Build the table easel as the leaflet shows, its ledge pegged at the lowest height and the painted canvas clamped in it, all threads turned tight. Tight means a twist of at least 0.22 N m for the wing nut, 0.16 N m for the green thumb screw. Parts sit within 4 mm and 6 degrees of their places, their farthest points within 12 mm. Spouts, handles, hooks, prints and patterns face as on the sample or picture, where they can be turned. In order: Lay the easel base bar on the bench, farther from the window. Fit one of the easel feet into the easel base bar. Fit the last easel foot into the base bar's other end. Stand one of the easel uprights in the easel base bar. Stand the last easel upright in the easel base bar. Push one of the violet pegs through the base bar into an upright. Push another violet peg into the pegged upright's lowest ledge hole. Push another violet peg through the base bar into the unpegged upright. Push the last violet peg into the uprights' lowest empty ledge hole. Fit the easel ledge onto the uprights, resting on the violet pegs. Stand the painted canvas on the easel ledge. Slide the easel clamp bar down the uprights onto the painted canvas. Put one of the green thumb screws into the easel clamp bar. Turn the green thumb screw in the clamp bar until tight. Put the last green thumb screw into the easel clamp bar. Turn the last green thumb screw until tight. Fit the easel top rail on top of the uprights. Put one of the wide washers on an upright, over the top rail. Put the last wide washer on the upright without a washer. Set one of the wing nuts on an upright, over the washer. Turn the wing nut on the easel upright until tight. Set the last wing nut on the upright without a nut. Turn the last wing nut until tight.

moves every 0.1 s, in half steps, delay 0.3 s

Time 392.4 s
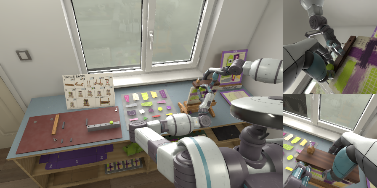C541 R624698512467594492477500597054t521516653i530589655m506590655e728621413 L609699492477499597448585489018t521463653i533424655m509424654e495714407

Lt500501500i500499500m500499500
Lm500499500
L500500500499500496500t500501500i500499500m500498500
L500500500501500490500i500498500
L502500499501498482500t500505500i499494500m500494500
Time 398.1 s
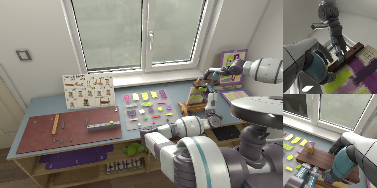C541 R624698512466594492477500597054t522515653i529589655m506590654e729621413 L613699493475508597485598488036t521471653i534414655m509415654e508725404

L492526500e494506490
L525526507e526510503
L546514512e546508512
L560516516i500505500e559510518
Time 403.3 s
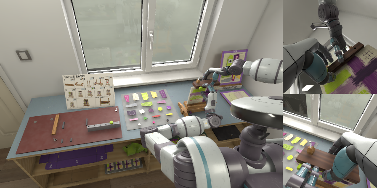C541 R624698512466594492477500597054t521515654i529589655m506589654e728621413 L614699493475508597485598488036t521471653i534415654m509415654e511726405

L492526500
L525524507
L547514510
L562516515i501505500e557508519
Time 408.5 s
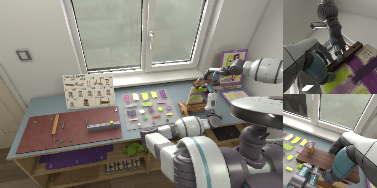C541 R624698512466594492477500597054t521515653i529589655m506589654e729621413 L615700494475508597485598488036t521471653i534415655m509414655e513726405

hold
hold
hold
hold
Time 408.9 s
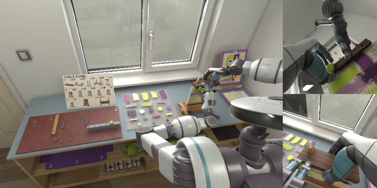C541 R624698512467594492477500597054t521515654i529589655m506589654e728621413 L609698492476508597485598488037t521471653i534414655m509414655e506725403

L500502500503500495500
L500502500507500488500
L500504500511500480500
L499504502514500473500
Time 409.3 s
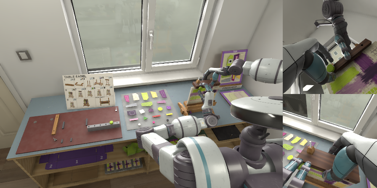C541 R624698512467594492477500597054t521515654i529589655m506589654e728621413 L609698492476507597487599489037t521471653i534414655m509414655e507725403

L501506502514500471500e534518497
L499506502516500471500
L500502500513500476500
L500502500509500484500
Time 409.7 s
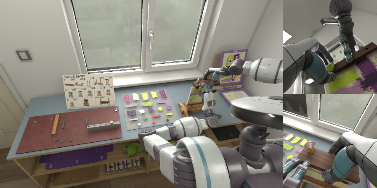C541 R624698512467594492477500597054t521515654i529589655m506589654e728621413 L609699493477503597504600498037t521471653i534414655m509414655e512729402

hold
L500502500
hold
Lt500496500i500504500m500504500
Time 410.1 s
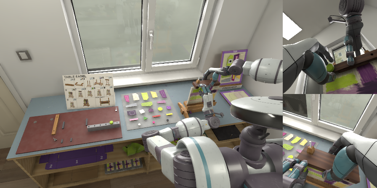C541 R624698512467594492477500597054t521515654i529589655m506589654e728621413 L609699493477499597516599505037t521471653i534414655m509414655e516731401

Lt500495500i500506500m500506500
Lt500495500i500506500
Lt500495500i500506500m500506500
Lt500496500i500506500m500506500
Lt500496500i500506500m500506500
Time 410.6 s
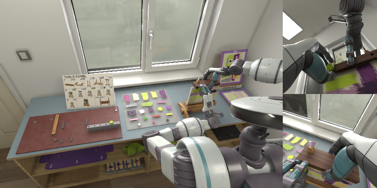C541 R624698512467594492477500597054t521515654i529589655m506589654e728621413 L609699493477499597516599505027t521466653i534419655m509419655e516731401

Lt500500499i500502500m500501500
Lt501488497i499507498m499506497
Lt503475492i498512495m499512494
Lt504466487i497517493m499517492
Lt503473491i497514495m499513494
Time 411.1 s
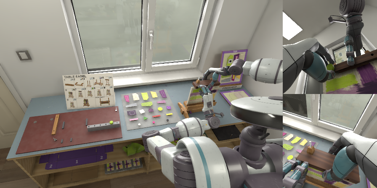C541 R624698512467594492477500597054t521515654i529589655m506589654e728621413 L609699493477499597516599505021t521464653i534423655m509422655e516731401

Lt502478493i498512496m499511495
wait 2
L500500500496500514500
L500500500494498529500
L500500500490500545500t502476492e447468513
L500500500488500553500t502473490i497514494m499513494
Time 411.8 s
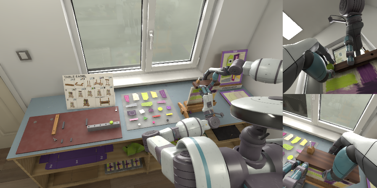C541 R624698512467594492477500597054t521515654i529589655m506589654e728621413 L609699493477499597516599504017t521461653i534424655m509424654e516731401

Rt504534494i501479495m499487496 L498500499487500557500t502470489i497516494m499514494
L500500500487500555500t501468488i496517494e439456511
L500500500489502543500
L500498500492502529500t498469488
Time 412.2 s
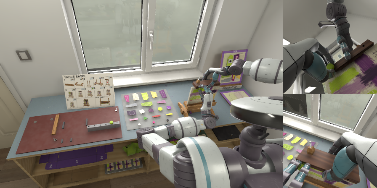C541 R624698512467594492477500597054t521515653i530589655m506589654e729621413 L609699493476499597478598496016t524461653i534424654m508425654e504724403

L500500500494500521500t497470488i497519493
L502500501495500519500
L502500501495500519500
L502500501495500519500t495470488m501512494e481476509
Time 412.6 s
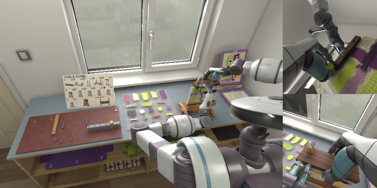C541 R624698512467594492477500597054t521515654i531589655m505589654e729621413 L608699493477499597456589490016t527460653i533423655m507426654e497718405

L502500501494500521500
L502500501494500521500t493470488
R500500500 L500500500501500496500
Lt491470488m500511495
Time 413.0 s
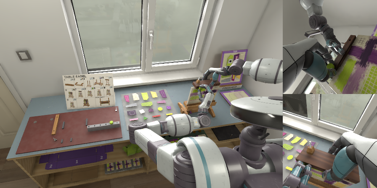C541 R624698512467594492477500597054t521515654i531589655m505589654e729621413 L609699493477499597446583488016t527460653i533423655m508427654e495716405

L502502501
hold
hold
Lt496478492i499515495m500509496
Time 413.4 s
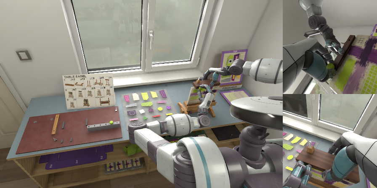C541 R624698512467594492477500597054t522515654i531589655m505589654e729621412 L609699492477499597446583488016t526460653i533423655m508426654e494715405

Lt497492498i500505499m500503499
Lt500501500i499500500m500499500
Li499499500
R500500500 Lt499500500i499499500m500499500
Lt499500500i500499500m500499500
Lt499502500i500497500m500497500
Lt498506499i500493499m500492499
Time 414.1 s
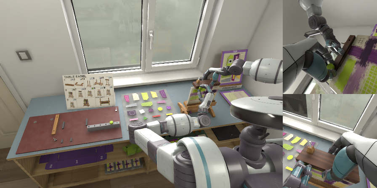C541 R624698512467594492477500597054t522515654i531589655m505589654e729621412 L609699493477499597446583488020t527463653i533421655m508424654e494715405

Rt502534493i499479494m501487495 Lt496509499i500492499m501488499
Lt496506500i500495500m501492500
hold
hold
L500500500501500496500
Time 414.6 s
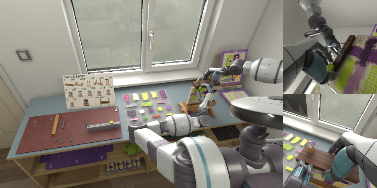C541 R624698512467594492477500597054t522515653i530589655m506589654e729621413 L609699493477499597446583488037t523471653i533413654m509413654e494715405

L502500501507500473500e524520496
L502502501512500447500
L504504499516500434500e568556487
L504504499516500432500
L502500499518500432500
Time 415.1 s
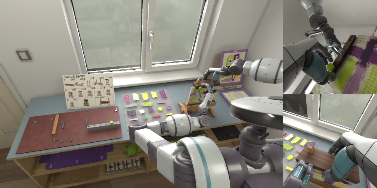C541 R624698512467594492477500597054t522515653i530588655m506589654e729621413 L609698493477499597457590491038t522471653i533413655m509413654e499719404

L500500500517498436500t499498500i501503499m500501500e578542488
L500500500511498457500t499494500i501506499m500504500
Li500505500
Lt500495500i500504500m500504500
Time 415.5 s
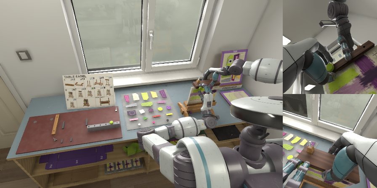C541 R624698512467594492477500597054t522515653i530588655m506589654e729621413 L609699493477499597503600502038t522471653i533413655m509413654e514730401

Lt500496500i500504500m500504500
Lt500497500i500505500m500504500
Lt500496500m500504500
Lt500501500i500501500m500504500
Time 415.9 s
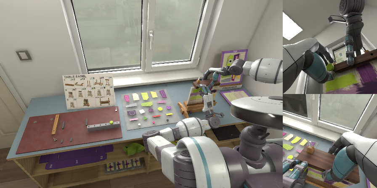C541 R624698512467594492477500597054t522515653i530588655m506589654e729621413 L609699493477499597516599505028t521466653i534419654m509417654e517731401

Li500499500m500504500
Lm500501500
Lt501486497i499507498m500504498
Lt502476493i498512497m500509496
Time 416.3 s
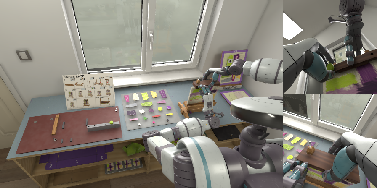C541 R624698512466594492477500597054t522515653i530588655m506589654e729621413 L609699493476499597516599505023t521465653i534421655m509422654e517731401

Lt501483495i499509497m500506497
Lt502482495i498509498m499508497
Rt501534494m501488496 Lt502479493i498511496m499509496
Lt502477493m499510496
Li498513496m500511496
L501500498499500502500t503477492
L501500498496500514500
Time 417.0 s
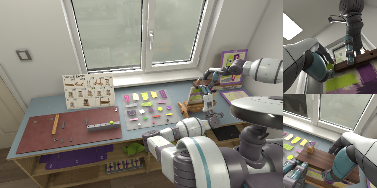C541 R624698512466594492477500597054t522515653i530588655m506589654e729621413 L609699493476499597516599505018t521461653i534423654m508423654e517731401

L500500500492500529500
L500500500488500544500t502475491e447470511
L500500500488500553500t501473491i498515495m499511495
L500500500487500557500t499470489i498517494m499512495
L500500500486502554500t497467487i497519493m500512494e439456511
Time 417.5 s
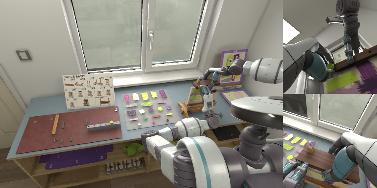C541 R624698512466594492477500597054t521515653i530588655m506589654e729621413 L609699493476499597506600502017t523461653i534423655m509424654e514730402

L500498500489502543500
R500500500 L500500500503500488500t494469487m500511495
Lt492469487i497520493m500510495
hold
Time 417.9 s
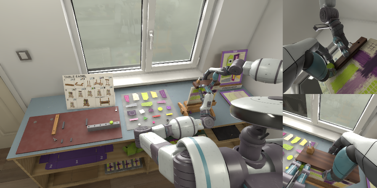C541 R624698512467594492477500597054t521515653i530588655m506589654e729621412 L609699493476499597469595493015t528459653i534422655m508426653e502722404

hold
Lt493469487
Lt495480493i498513496m500508497
Lt499495499i499503499m500502499
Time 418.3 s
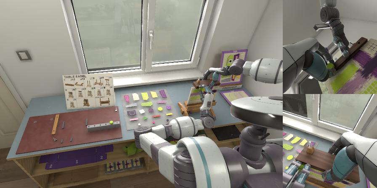C541 R624698512466594492477500597054t521514653i531588654m506589654e729621413 L609699493476499597474596495015t527459653i534422655m508425653e503724403

Lt500501500i500499500m500499500
hold
Lt499500500i500499500m500499500
Lt499500500m500499500
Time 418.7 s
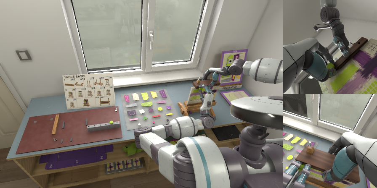C541 R624698512467594492477500597054t521514653i530588654m506589654e728621413 L609699493476499597474597495016t528460653i535422655m508425653e503724403

Lt499503500i500496500m500496500
Lt496508499i499493499m501491500
Rt503535494i499480495 Lt494512499i499491499m501486500
Lt495509500i499494500m501491501
Lt497504501m501496501
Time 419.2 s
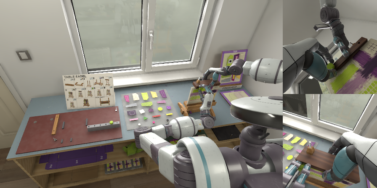C541 R624698512467594492477500597054t521514653i530588654m506589654e729621413 L609699493476499597474596495023t528463653i535418655m508422654e503724403

hold
Lt499499500i500501500m500501500
hold
hold
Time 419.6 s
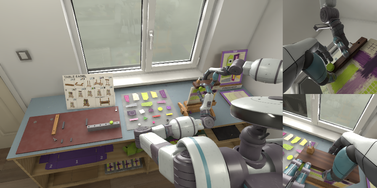C541 R624698512467594492477500597054t521515653i530588655m506589654e729621413 L609699493476499597474596495042t522473653i534411655m509411654e503724403

hold
L501500496
L504500485
L507500475
L508500471e503506497
L507500475e502504499
L504500486
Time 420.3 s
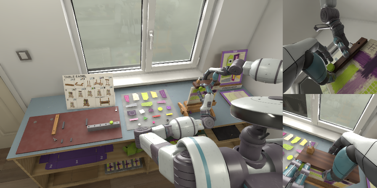C541 R624698512467594492477500597054t521515653i530588655m506589654e729621413 L609699491476499597474596495040t522472653i534412655m509411654e503724403

hold
hold
hold
L503500480
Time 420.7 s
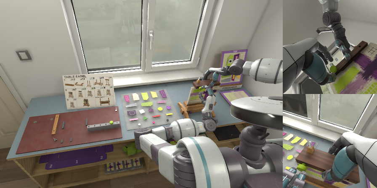C541 R624698512467594492477500597054t521515653i530588655m506589654e729621413 L610699487476499597474596495040t522472653i534412655m509412654e503725402

L505502458498498499500t500499500i500501500m500501500
L485512440488498499500t500497500i500502500e482518474
L459520437478498496500t500499500i500501500e458516462
L429526448470496496500e436510452
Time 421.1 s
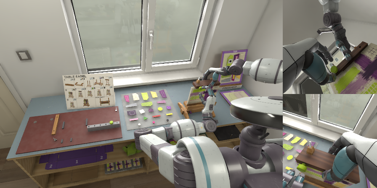C541 R624698512466594492477500597054t522515653i530588655m506589654e729621413 L611699483476499597474596494040t522472653i534412655m509412654e503727400

L410526464464494495500e427504449
L398524479462496494500e416492451
L393520488465496493500e412482452
L389516495465496493500e409470455
